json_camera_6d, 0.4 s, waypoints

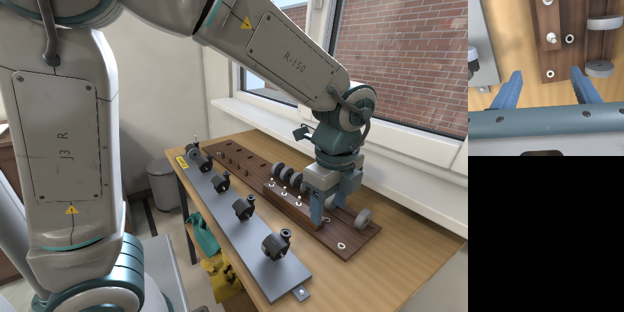R 195 110 442, 14 84 52, 84 -38 40, 64. Camera 407, -3 -88 -47
{"arm": {"position": [0.195, 0.110, 0.442], "rotation": [-0.532, -0.381, 0.756, 0.836, -0.380, 0.396], "gripper": 0.064}}

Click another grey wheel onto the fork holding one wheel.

{"arm": {"position": [0.298, 0.107, 0.467], "rotation": [-0.561, -0.372, 0.739, 0.815, -0.401, 0.417], "gripper": 0.064}}
